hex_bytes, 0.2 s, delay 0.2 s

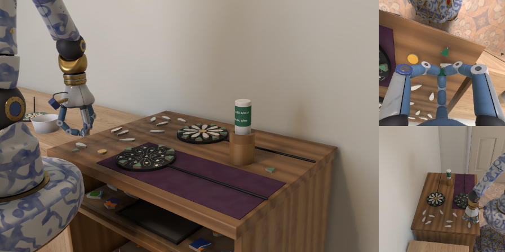R -317 348 1014, -1 100 0, -59 0 80, 9, tips 0 -13 131, 11 6 131, -11 6 131. Base. Camera 391, -1 31 95, 100 3 0

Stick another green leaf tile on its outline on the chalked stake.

6B464C7F97F67F1658FFF800800800800800800800800800800800800
